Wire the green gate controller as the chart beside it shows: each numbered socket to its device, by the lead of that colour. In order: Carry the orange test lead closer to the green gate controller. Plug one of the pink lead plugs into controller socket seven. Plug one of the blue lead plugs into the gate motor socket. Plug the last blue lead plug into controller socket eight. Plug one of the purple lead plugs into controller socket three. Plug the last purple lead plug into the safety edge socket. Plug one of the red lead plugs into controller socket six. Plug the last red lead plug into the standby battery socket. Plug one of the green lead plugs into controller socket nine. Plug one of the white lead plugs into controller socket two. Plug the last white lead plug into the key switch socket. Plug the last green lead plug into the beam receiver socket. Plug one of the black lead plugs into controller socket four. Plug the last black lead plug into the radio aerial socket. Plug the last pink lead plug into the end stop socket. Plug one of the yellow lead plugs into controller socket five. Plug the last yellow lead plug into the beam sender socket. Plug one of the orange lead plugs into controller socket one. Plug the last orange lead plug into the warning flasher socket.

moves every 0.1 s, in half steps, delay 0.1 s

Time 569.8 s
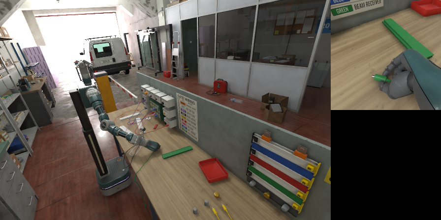C526 R462723529523581555592502460002t516536623i516561624m507544569r490540561l479539556e357670552

Rt500505499i500496499m500500497r500501497l500500498
R496502503t500506498i500495498m500500497l500501498
Rt500507498i501494498m500500497
Rm500501498r499501499l500501499
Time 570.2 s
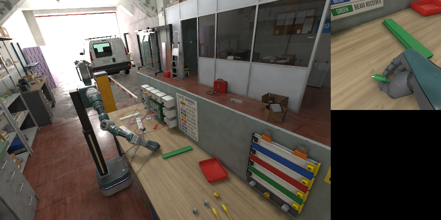C526 R462723529523581555592502460002t516536623i516561624m507544565r491541558l479540553e357670552

Rt500508497i501493498m500501498r499501499l500501499
hold
hold
R496498503t500504499i500496499
Rt500500501i500501500m500500501
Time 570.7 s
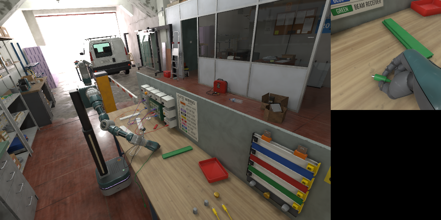C526 R462723529523581555592502460002t516536623i516561624m507545563r490542557l478541552e357670552

Rt500499500
Rt500499500i500502500
Rt499501500i500500501m499499510r500499509l501498508
Rt499506499i500496500m500499508r500499507l501498506
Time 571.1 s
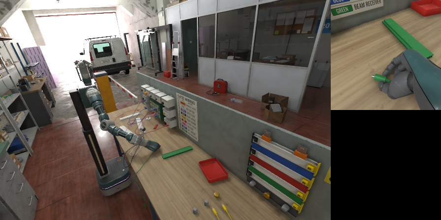C526 R462723529522581555592502460004t516535623i516562624m507545564r490542557l478541552e357670552

Rt500510497i501492498m500500502r500500502l500500502
Rm500500497l501500498
Ri501491497l501501498
R496500503m500500497r500501497l501501498
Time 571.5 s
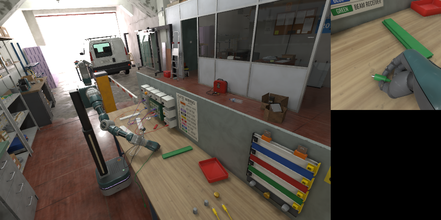C526 R462723529523581555592502460001t516537623i516561625m507544569r490541561l479540556e357670552

Rm500500497l500500498
Rm500500497r500501497l500500498
hold
Rt500504499i500496499r500500499
Rt500501500i500500501m500500501r500500501l500500501
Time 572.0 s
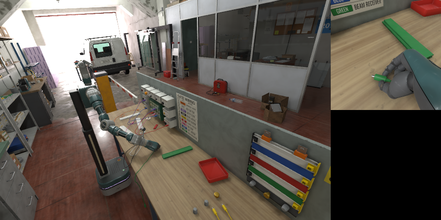C526 R462723529523581555592502460001t516536623i516561624m506544565r490542558l479540553e357670552

Rt500499500i500501500
Rt500499500i500502500
Rt500498500i500503500
Rt500497500i500504500
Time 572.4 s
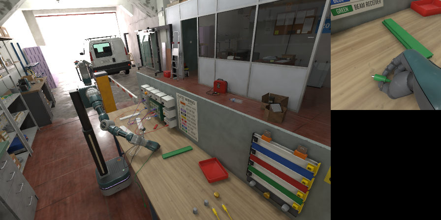C526 R462723529523581555592502460003t516535624i516562625m507544565r490542559l478540554e357670552

Rt500496500i500504500
Ri499505500
Rt499497500
Ri499504501
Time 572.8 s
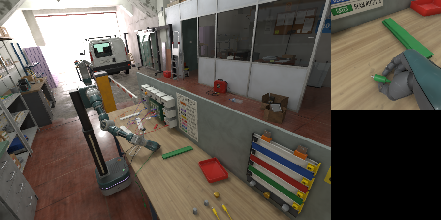C526 R462723529522581555592502460006t516532623i516564624m506544566r490542559l478540554e357670552

R496498503
R496496503
Rt500501500i500503501
Ri500503501
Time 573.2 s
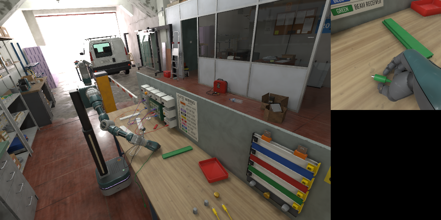C526 R461722529522581555592502460009t516530623i516566624m506544566r490542559l478540554e357670552

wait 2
Ri500501500
hold
R498500502
R496502503i499500500
hold
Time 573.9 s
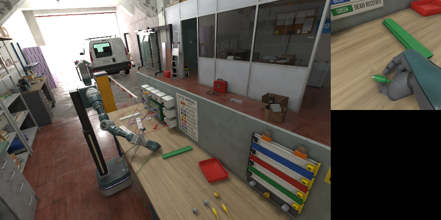C526 R462723529523581555592502460009t516532623i516567625m506544566r490542559l478540554e357670552

Ri499500500
Rt499501501i499498501m500500509r500498507l501499506
hold
Rt500502501i500497501
Rt500503500i500494500l500500501
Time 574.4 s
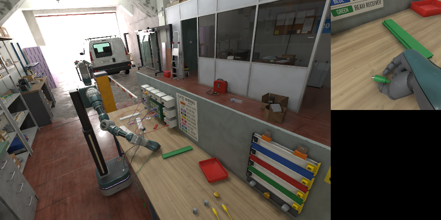C526 R462722529523581555592501460007t515532624i515566626m507543573r490540565l479539559e357670552

Rt500504500i500493500
R494502503t500504500i500492499
Rt500504500i501492499
Rt500502499i501494498
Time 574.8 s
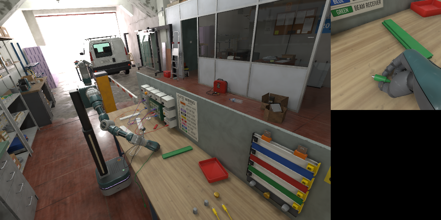C526 R462722529523581555592501460002t515535625i515562626m507544574r490540566l479539560e357670552

Rt500507497i501491497m500500498r500501499l500500499
Rt501511496i502488496m500500497r500500497l501500497
Rt501512496m500500497
Rm500500497r500500497l501501497
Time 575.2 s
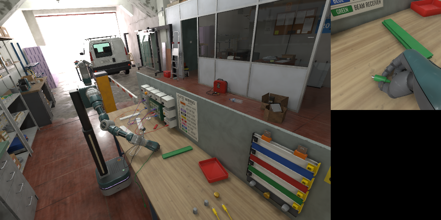C526 R462722529523581555592501460001t515535624i516560626m507544572r490540564l479539558e357670552

Rm500500497r500500497l501500497
Rm500500497r500500497
Rm500500497r500500497l500500498
R497484507t502516494i502484494m500500497r500501497l500500498
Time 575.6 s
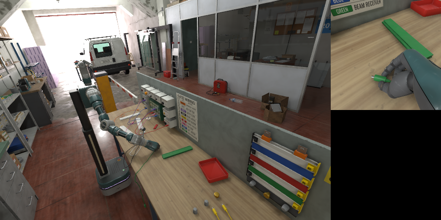C526 R462722529523581555592502460001t515535624i517560626m507544569r490540560l479539555e357670552

R500458512t502517494i502483494m500500497l500500498
R504422513503504493500t502514495i502485495m500500497r500501498l500501498
R505392515507512484500t501509497i501490497m500500497
R502376514512518477500t501507498i501492498m500501498r499501499
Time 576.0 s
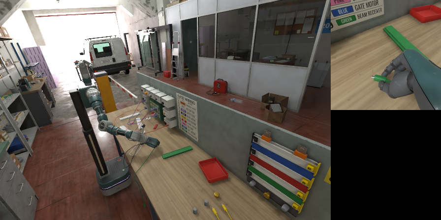C526 R463712531526579555591500458001t515536624i516560626m507544565r491541557l479540552e353670549

R504370513515524473500t501508497l500501499
R506372511515528471500t501510497i501489497r499501499
R508372509515528471500t502512496i502487495r500501499
R510374508515530471500t502514496i502486495r500501499
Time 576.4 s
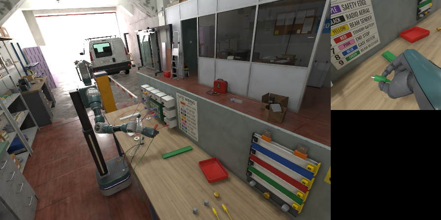C526 R465685533550567555580488442002t515535624i516560626m507545563r490542556l478541551e344673548

R512374510515530473500t502516495i502485494m500500499
R514374510514530475500t502518494i502484494
R514372510514530477500r500501500
R516374509515530479500t503517494
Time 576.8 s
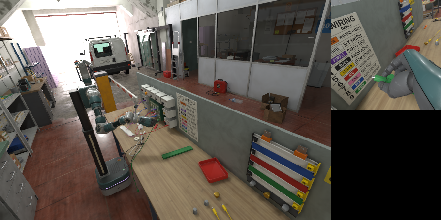C526 R469658534572550548563481425001t515536624i516559626m507545563r490542556l478541551e345676551

R518374509513528481500
R518374507513528481500
R518374507513526481500
R519374507513526483500
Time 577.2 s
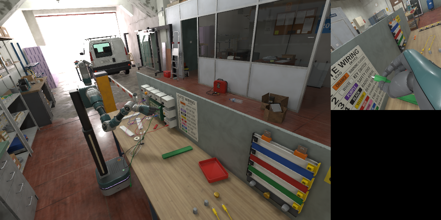C526 R473631535587534536543482412001t515536624i516559626m507545562r490543556l478541551e357675557

R519372505513524483500t502512496i502489496e573448513
R519372505513522483500t501508498i501493498e568438508
R519372503511520484500m500500501e566430504
R521372502511516484500i501491497e564424507
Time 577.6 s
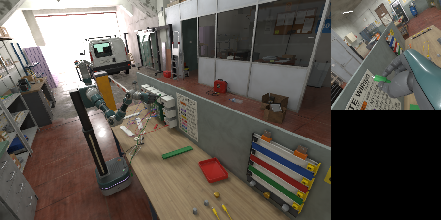C526 R478604535595521523526487404002t515535624i516560626m507545562r490543556l478541551e372665561

R521374502513514483500t502510497i502489497e560418507
R523374502513512481500t502512496i502488496e554414509
R523374502513508481500t502514495i502486495e549410512
R522372500511504480500t502516494i502485494m500500499
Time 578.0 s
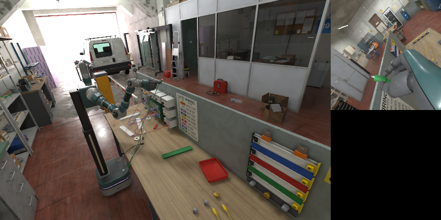C526 R484578535599507515516494401001t515536624i516560626m507545563r490543556l478541551e385648563

R520370498511502480500t503517494i503483494
R515376495511498480500
R508384488511492480500
R483432473510490490500
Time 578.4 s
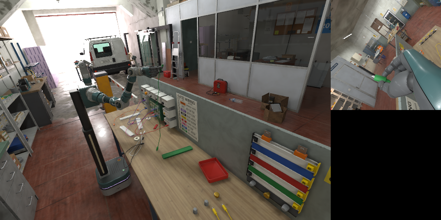C526 R489552534599493515515500401001t516536624i516560626m507545562r490543556l478541551e394628568

R447506455512492508500e479500461
R425564442510494521500
R419584443509492527500
R421590455507492529500
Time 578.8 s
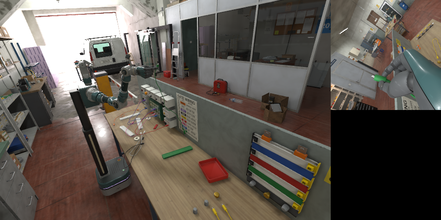C526 R478555524598498520520509402001t516536624i516560626m507545562r490543556l478541551e392625562

R425594465505490530500
R428600472503490530500
R431604478501488528500
R439608487499488529500
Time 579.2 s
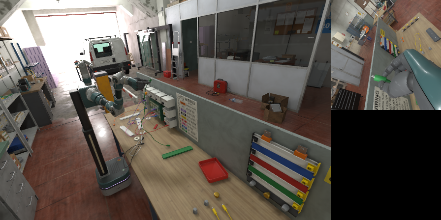C526 R463576517595517526523517404001t516536624i516560626m507545562r490543556l478541551e385637556

R445614498497486529500
R451618511495486527500
R460618524492484526500
R468618534492484524500
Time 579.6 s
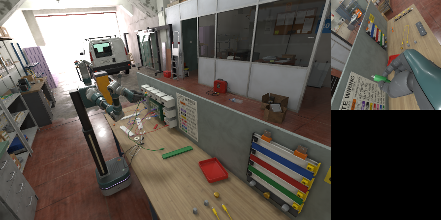C526 R452600517587535534529519406001t516536624i516560626m507545562r490543556l478541551e381650559

R474618545490484522500
R481616554489482520500
R486612559489482518500e462572535
R491608565489482516500t502514495i502486495e458570536
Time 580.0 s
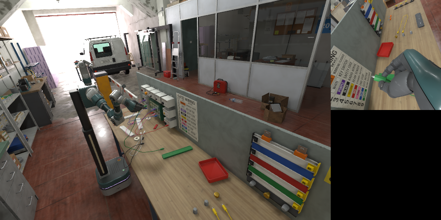C526 R448625527576550541538518409001t516536624i516560626m507545562r490543556l478541551e376665566

R496604570488482514500t501509497i501491497l500501500
R501602575488482512500t501508498i501493498
R506600578488482512500m500500501
R508598580490482510500
